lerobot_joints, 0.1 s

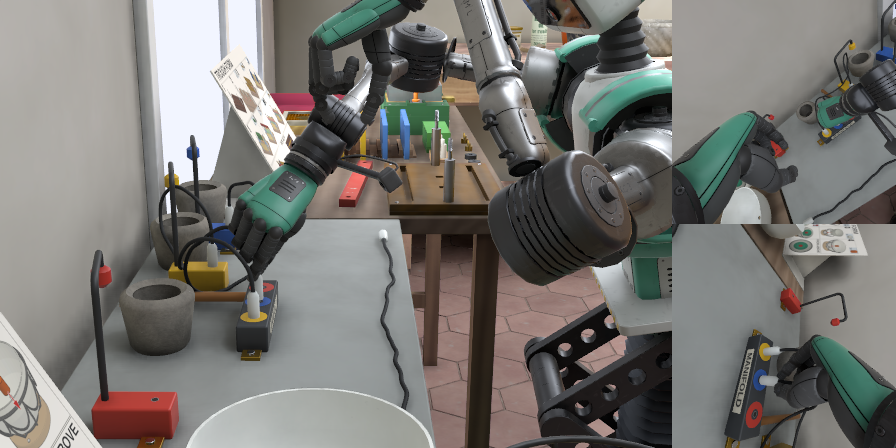R joints 113 9 -101 89 -111 47 -168, 542 159 931, 42 -12 -90, 29 96 1, 0, tips 13 37 124, 16 55 126, 7 44 70, -10 41 62, -22 40 57. L joints 94 64 -30 121 84 -115 46, 414 264 1159, 0 -1 -100, -100 1 0, 16, tips 15 -26 124, 15 -68 125, 6 -44 74, -9 -40 66, -21 -39 59. Torso joints 187. Base. Camera 321 1241 1343, 10 -95 -30, -99 -11 -1
{"right_j1.pos": 113.4, "right_j2.pos": 8.5, "right_j3.pos": -101.1, "right_j4.pos": 89.4, "right_j5.pos": -110.7, "right_j6.pos": 47.5, "right_j7.pos": -167.8, "right_grip.pos": 0, "right_thumb_x.pos": 13.0, "right_thumb_y.pos": 37.0, "right_thumb_z.pos": 124.5, "right_index_x.pos": 16.0, "right_index_y.pos": 55.3, "right_index_z.pos": 126.3, "right_middle_x.pos": 6.6, "right_middle_y.pos": 43.6, "right_middle_z.pos": 70.3, "right_ring_x.pos": -9.7, "right_ring_y.pos": 40.7, "right_ring_z.pos": 62.3, "right_little_x.pos": -21.7, "right_little_y.pos": 40.1, "right_little_z.pos": 56.7, "left_j1.pos": 94.3, "left_j2.pos": 63.7, "left_j3.pos": -30.1, "left_j4.pos": 121.0, "left_j5.pos": 84.0, "left_j6.pos": -114.6, "left_j7.pos": 45.8, "left_grip.pos": 16, "left_thumb_x.pos": 14.9, "left_thumb_y.pos": -25.6, "left_thumb_z.pos": 124.5, "left_index_x.pos": 15.3, "left_index_y.pos": -68.3, "left_index_z.pos": 125.5, "left_middle_x.pos": 6.2, "left_middle_y.pos": -44.0, "left_middle_z.pos": 74.2, "left_ring_x.pos": -9.4, "left_ring_y.pos": -39.6, "left_ring_z.pos": 66.2, "left_little_x.pos": -20.8, "left_little_y.pos": -38.7, "left_little_z.pos": 59.2, "t1.pos": 187.4, "forward.pos": 0.0, "left.pos": 0.0, "turn_left.pos": 0.0}

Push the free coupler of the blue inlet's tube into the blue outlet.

{"right_j1.pos": 112.3, "right_j2.pos": 8.2, "right_j3.pos": -102.2, "right_j4.pos": 89.3, "right_j5.pos": -111.7, "right_j6.pos": 46.9, "right_j7.pos": -167.1, "right_grip.pos": 0, "right_thumb_x.pos": 16.0, "right_thumb_y.pos": 49.0, "right_thumb_z.pos": 121.5, "right_index_x.pos": 18.0, "right_index_y.pos": 42.3, "right_index_z.pos": 122.3, "right_middle_x.pos": 6.6, "right_middle_y.pos": 43.6, "right_middle_z.pos": 70.8, "right_ring_x.pos": -9.8, "right_ring_y.pos": 40.7, "right_ring_z.pos": 62.8, "right_little_x.pos": -21.4, "right_little_y.pos": 40.1, "right_little_z.pos": 56.7, "left_j1.pos": 94.4, "left_j2.pos": 63.5, "left_j3.pos": -30.3, "left_j4.pos": 120.6, "left_j5.pos": 83.8, "left_j6.pos": -114.6, "left_j7.pos": 45.7, "left_grip.pos": 16, "left_thumb_x.pos": 14.9, "left_thumb_y.pos": -25.7, "left_thumb_z.pos": 124.5, "left_index_x.pos": 15.6, "left_index_y.pos": -68.0, "left_index_z.pos": 125.7, "left_middle_x.pos": 6.2, "left_middle_y.pos": -44.1, "left_middle_z.pos": 74.4, "left_ring_x.pos": -9.5, "left_ring_y.pos": -39.7, "left_ring_z.pos": 66.2, "left_little_x.pos": -20.6, "left_little_y.pos": -38.6, "left_little_z.pos": 59.2, "t1.pos": 186.8, "forward.pos": 0.0, "left.pos": 0.0, "turn_left.pos": 0.0}
